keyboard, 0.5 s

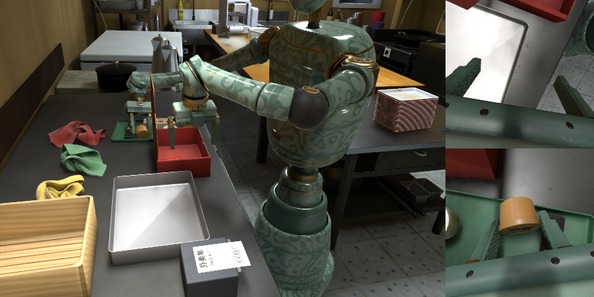R -308 605 1297, 14 81 -58, -88 -17 -45, 56. L -66 444 893, -4 99 14, 95 0 32, 110. Base. Camera 637, 2 46 89, 100 -4 0

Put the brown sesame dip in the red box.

R> d4 r31 w8 i1 q1 j1 x3
